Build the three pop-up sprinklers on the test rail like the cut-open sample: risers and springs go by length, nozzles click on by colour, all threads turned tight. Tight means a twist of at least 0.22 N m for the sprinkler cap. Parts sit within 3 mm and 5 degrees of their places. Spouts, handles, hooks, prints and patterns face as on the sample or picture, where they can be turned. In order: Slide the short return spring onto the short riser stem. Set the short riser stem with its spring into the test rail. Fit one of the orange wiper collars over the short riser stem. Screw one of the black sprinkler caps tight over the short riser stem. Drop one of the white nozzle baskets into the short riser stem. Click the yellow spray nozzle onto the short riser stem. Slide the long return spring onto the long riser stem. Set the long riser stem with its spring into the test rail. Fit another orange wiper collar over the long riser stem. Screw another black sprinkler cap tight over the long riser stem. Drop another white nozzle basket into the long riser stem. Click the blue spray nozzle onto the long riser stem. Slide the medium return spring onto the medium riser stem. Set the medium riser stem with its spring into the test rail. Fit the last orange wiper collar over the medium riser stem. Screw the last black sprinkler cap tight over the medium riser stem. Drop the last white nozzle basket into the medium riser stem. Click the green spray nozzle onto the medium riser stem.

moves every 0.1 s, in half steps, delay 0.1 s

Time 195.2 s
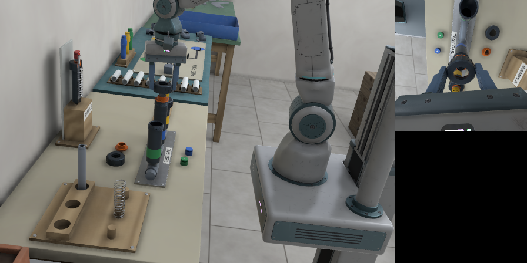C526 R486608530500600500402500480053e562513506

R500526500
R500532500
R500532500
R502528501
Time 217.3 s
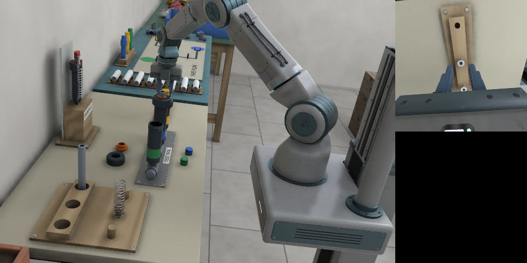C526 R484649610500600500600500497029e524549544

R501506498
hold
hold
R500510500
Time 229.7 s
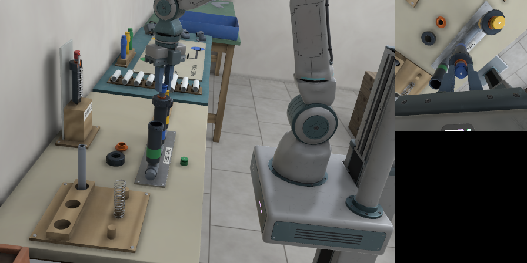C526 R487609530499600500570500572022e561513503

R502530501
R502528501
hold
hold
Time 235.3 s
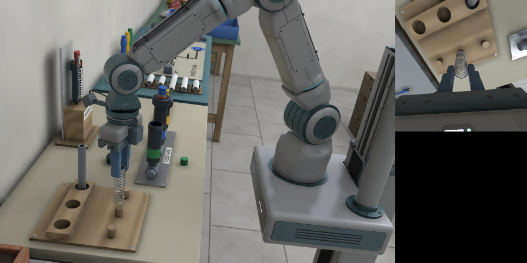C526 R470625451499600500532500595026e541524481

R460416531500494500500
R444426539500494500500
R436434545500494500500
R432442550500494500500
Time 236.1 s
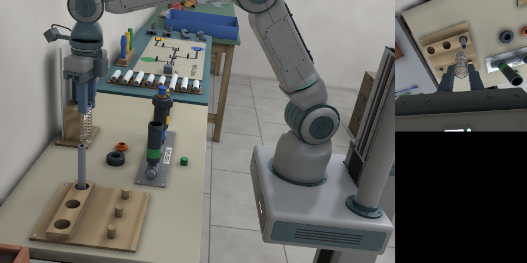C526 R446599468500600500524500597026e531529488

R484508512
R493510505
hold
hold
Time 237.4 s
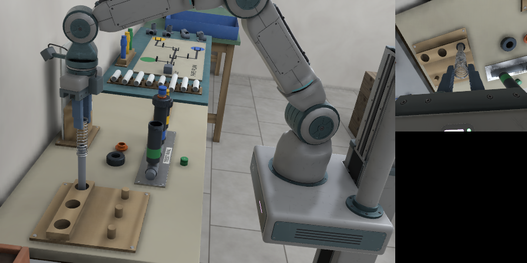C526 R445617470500600500524500597026e526533487

R502584501
R502578501
R502560501
R500540500
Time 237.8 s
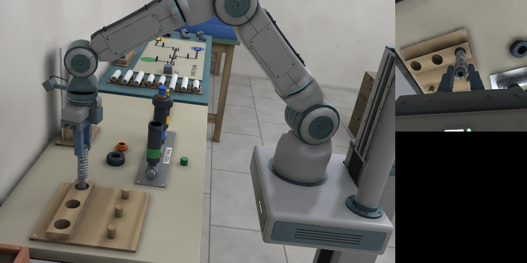C526 R445635470500600500524500597026e521537486

R500520500
hold
hold
R500502500500502500510
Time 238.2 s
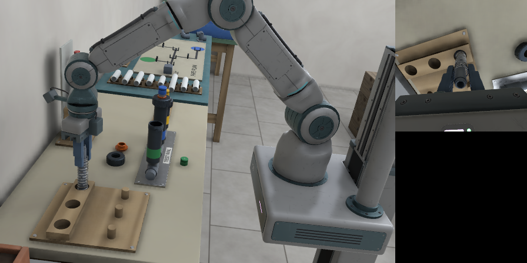C526 R445638470500600500524500597026e520538486

R500502500500502500508
hold
hold
R500490500
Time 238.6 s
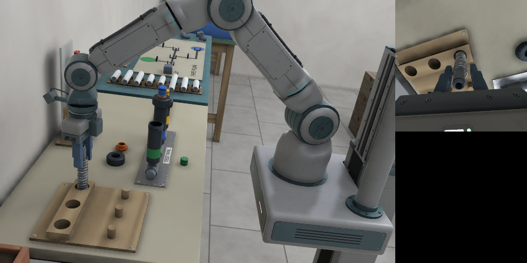C526 R445639470500600500524500597034e520538486

R500476500
R498468499
R498470499
R498480499
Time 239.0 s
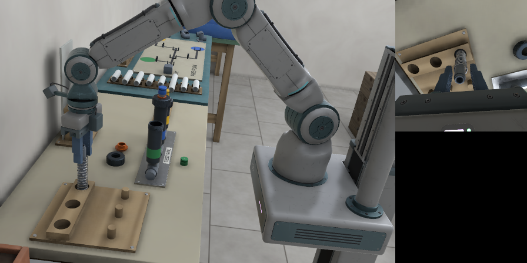C526 R445634470500600500524500597034e522536486

R500490500
hold
hold
R500500500500500500479
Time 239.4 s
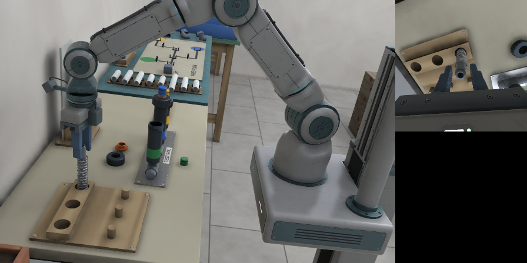C526 R445632470500600500524500597034e522536486

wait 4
R500500500500500500494
hold
hold
R499474502
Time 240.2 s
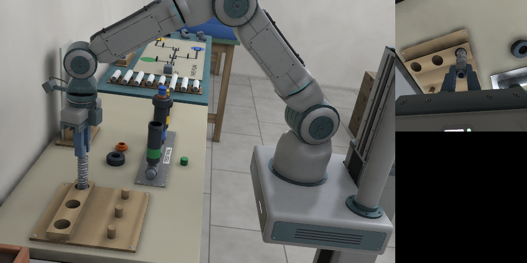C526 R445632470500600500525500597018e522536486

R500448503
R508428507
R516422512
R530420524
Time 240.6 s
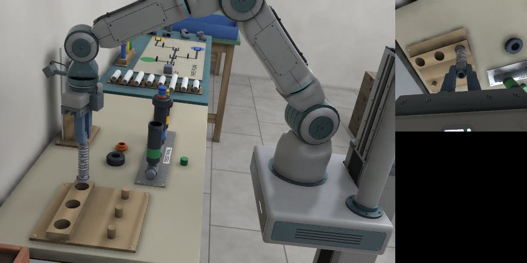C526 R446618471500600500525500597018e528531488

R546422535
R560430544
R566438549
R567444551
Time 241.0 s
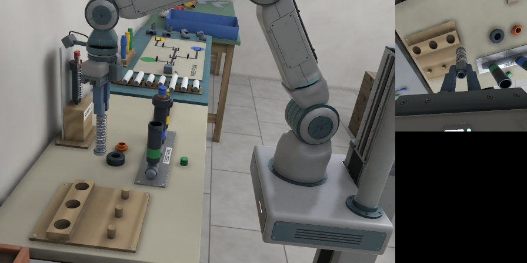C526 R458603480499600500525500597018e542521493

R569448552
R571448552
R570448553
R569452552
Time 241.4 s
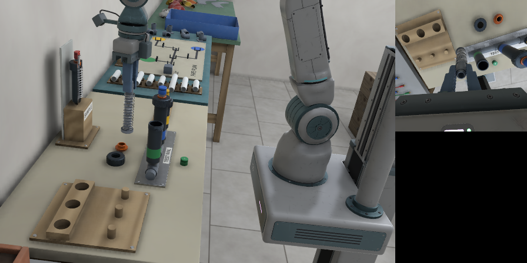C526 R473592492499600500525500597018e558514497

R566460549
R555474540
R543490533
R523510520
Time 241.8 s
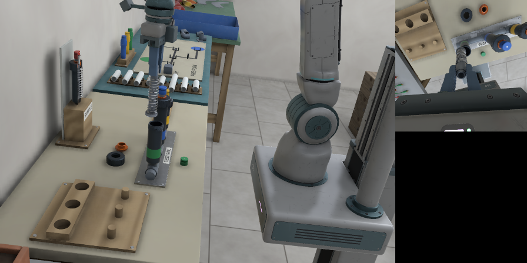C526 R485586501500600500525500597018e571511500

R508522507500498500500
R500518500
R498506499500500500500
hold
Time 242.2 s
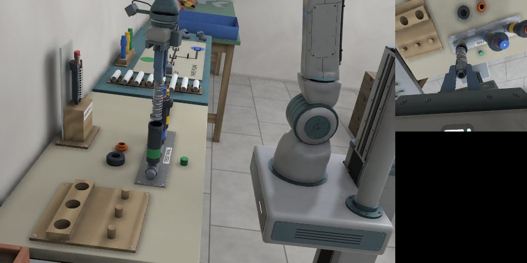C526 R486589502500600500524500597018e571511500

hold
R502512501
R503522505
R503526505
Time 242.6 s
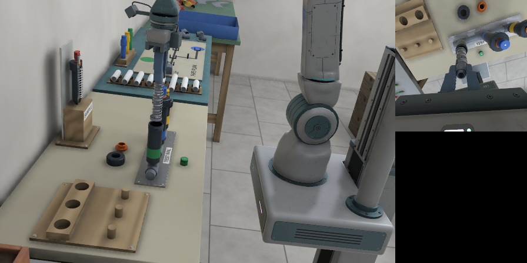C526 R486592503500600500524500597018e571511500

R502526501
R500534500
R500544500
R500550500
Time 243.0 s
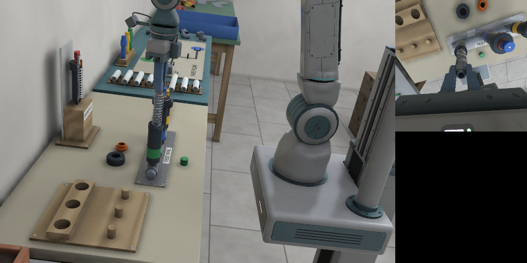C526 R486599503500600500524500597018e569511500

R502552501
R502552501
R500552500
R501556498
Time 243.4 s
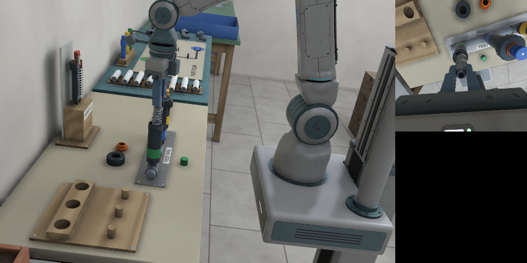C526 R486611503500600500524500597018e564512500

R503560500
R502548501
R500534500
R500516500
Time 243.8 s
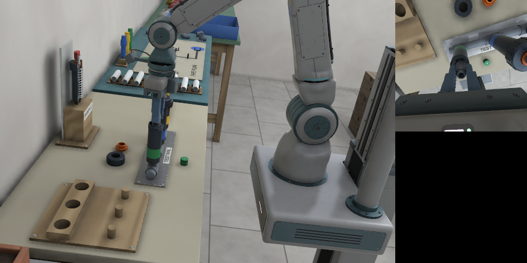C526 R486621503500600500524500597018e559514500

hold
hold
R500500500
hold
hold
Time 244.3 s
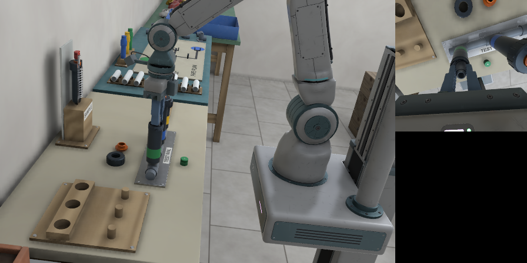C526 R486621503500600500524500597018e559514500

hold
R500500500500500500511
hold
hold
hold
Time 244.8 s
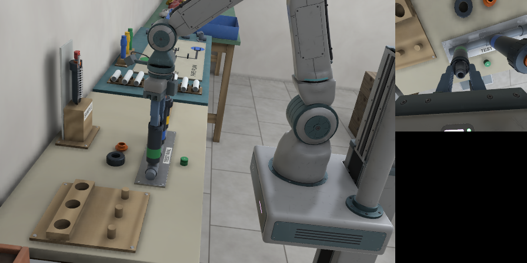C526 R486621503500600500524500597029e559514500

R500490500
R502470501
R502450501
R499438502
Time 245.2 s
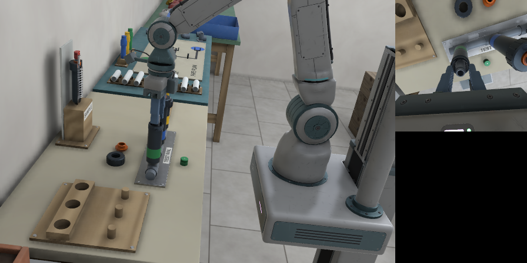C526 R486617503500600500524500597029e562513500

R492444509
R476468527
R460498545500506500511
R447524560500516500500
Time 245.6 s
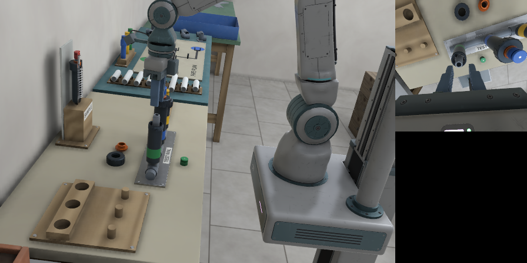C526 R483608507500600500524500597029e561513501

R441540568500526500500
R439548569500530500500
R442554569500532500500
R445558566500532500500
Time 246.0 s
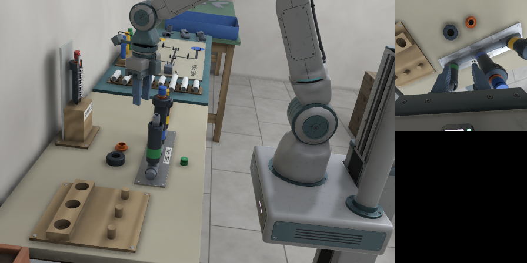C526 R470616521500600500542500591040e544520504

R449562562502532501500
R457570550502530501500
R471576536502528501500
R486584519502528501500
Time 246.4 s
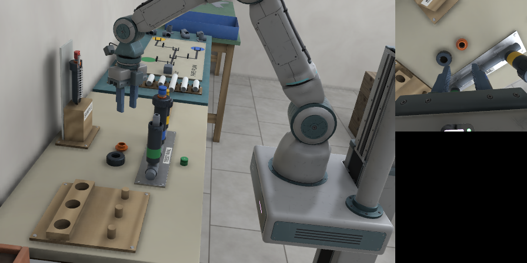C526 R460631532500600500562500578040e530529508

R495586506500528500500
R500582500500522500500
R500568500502516501500
R501548498
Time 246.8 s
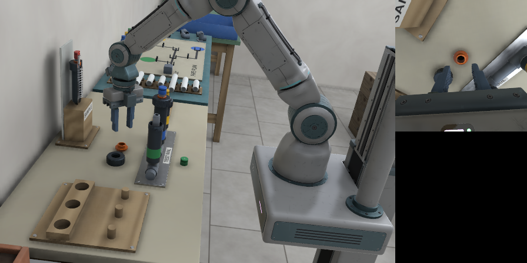C526 R458649534500600500575500566040e521536509

R501530498
R502514501
hold
hold
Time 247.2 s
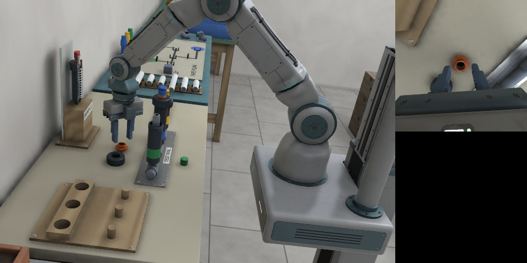C526 R458654534500600500577500564040e520538509

R500512497
R500526497
R498528499
R500520500
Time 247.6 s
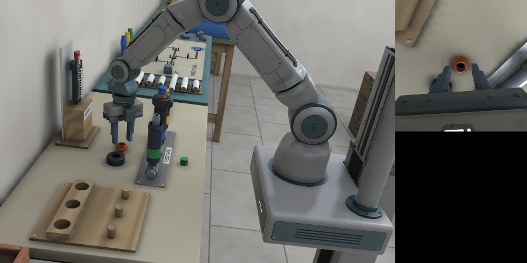C526 R458658534500600500576500564040e518540510

R500510500
hold
hold
R500500500500500500478
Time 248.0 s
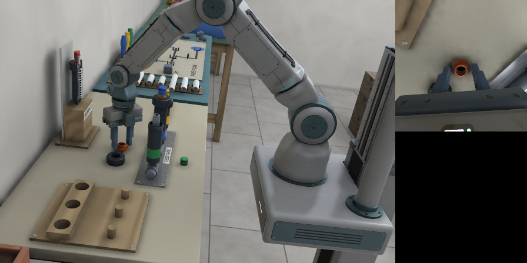C526 R458660534500600500576500564040e517541510

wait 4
R500500500500500500493
hold
hold
R501472498500498500500
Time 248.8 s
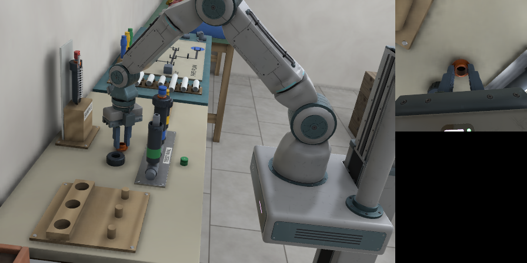C526 R458660534500600500576500564025e517541510

R503442497500492500500
R507414492500482500500
R508402488498472499500
R514398481498466499500
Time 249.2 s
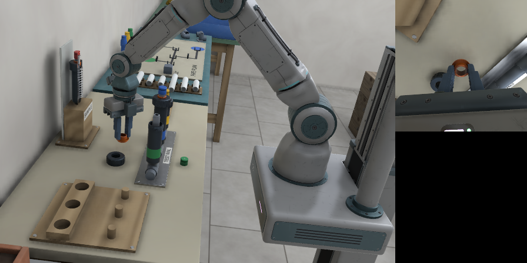C526 R459646533500600500570500571025e526532508

R521402476500466500500
R527408466500468500500
R533416457498468499500
R543424448498468499500
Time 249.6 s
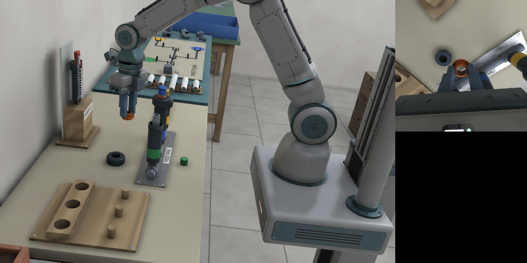C526 R464625526499600500550500586025e540522506

R551432441500466500500
R556438432500466500500
R559448429500468500500
R555464434498472499500
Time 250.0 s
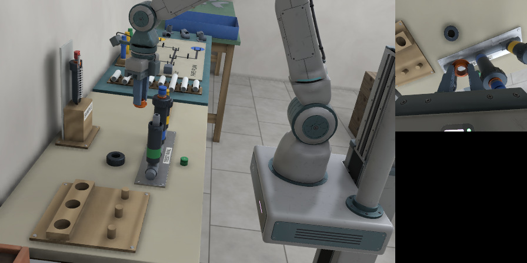C526 R476611513499600500527500596025e557514502

R547478443498478499500
R531500461500486497500
R518514479
R507514492
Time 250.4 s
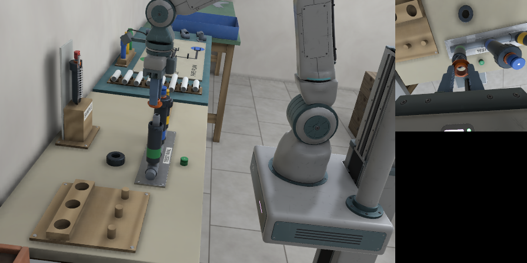C526 R485608503500600500514500599025e564512500

hold
hold
hold
R500510500
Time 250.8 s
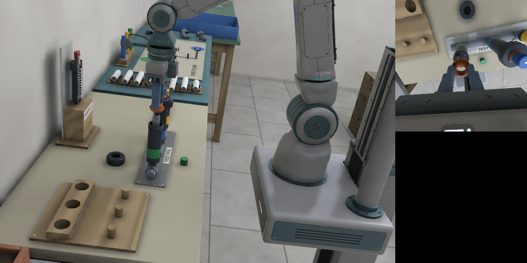C526 R485609503500600500514500599025e564512500

R502522501
R500526500
R500526500
R500530500
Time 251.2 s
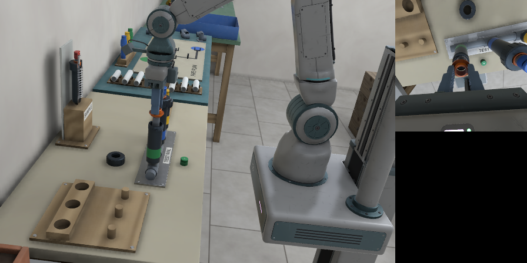C526 R485614503500600500514500599025e562513500

R500536500
R500536500
R502530501
R502520501
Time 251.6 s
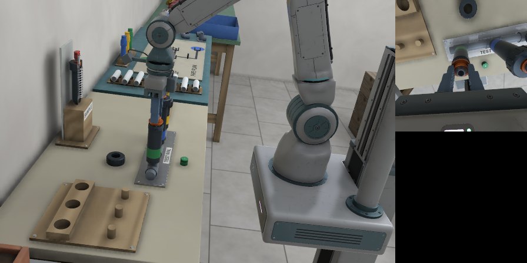C526 R485620502500600500514500599025e558514500

hold
hold
R499500502
hold
hold
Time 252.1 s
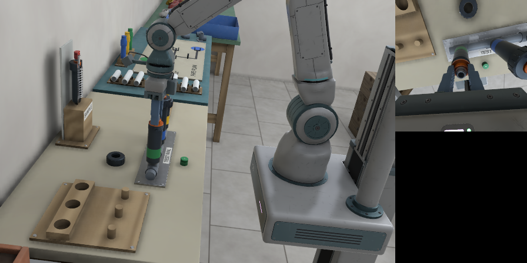C526 R485621502500600500514500599025e558514500

hold
R500500500500500500510
hold
hold
R500500500
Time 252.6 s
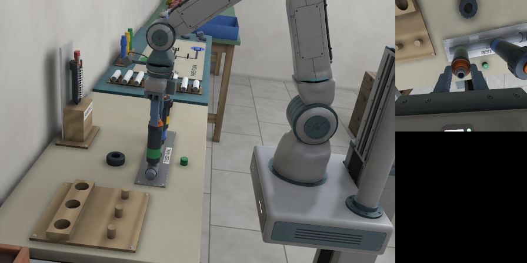C526 R485621503500600500514500599035e558514500

R500492500500498500500
R500474500500494500500
R496458502502488501500
R486454507500478500500
R471464512500468500533
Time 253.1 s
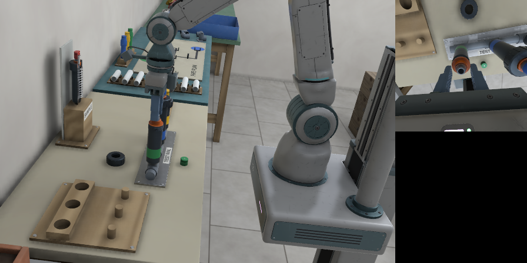C526 R485615503500600500507500600035e561513500

R456486520500464500500
R448506523499464502500
R446518525499464502500
R448526523500464500500
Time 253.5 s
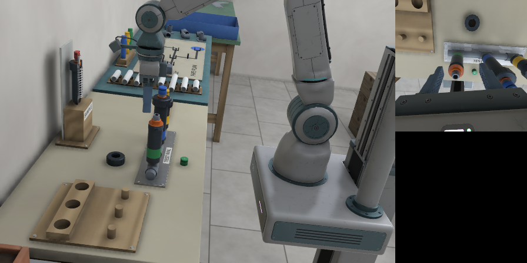C526 R475612507500600500481500598068e553516502

R450532520500464500500
R453538520500464500500
R460542518502462501500
R466548515500462503500
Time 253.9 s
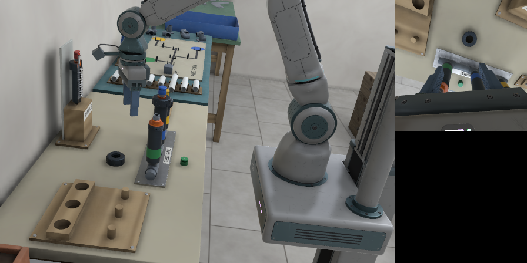C526 R465620511501600500455500589068e541522505

R471552512499464502500
R477556511500464500500
R483558507500464500500
R490560505500464500500
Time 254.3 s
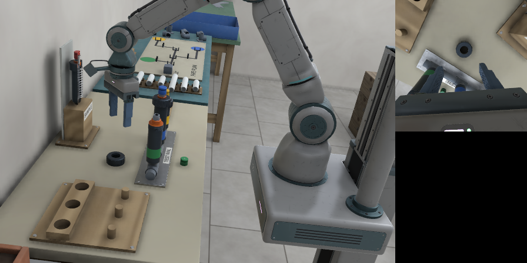C526 R459631513500600500432500573068e532527508

R495562503499464502500
R497562503499464502500
R500562500502466501500
R501556498502472501500
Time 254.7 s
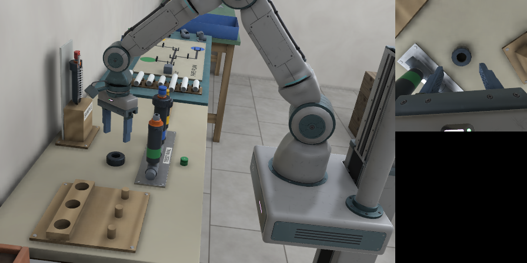C526 R457645514500600500415500552068e526533512

R501546498500486500500
R502530501500496500500
R500514500
hold
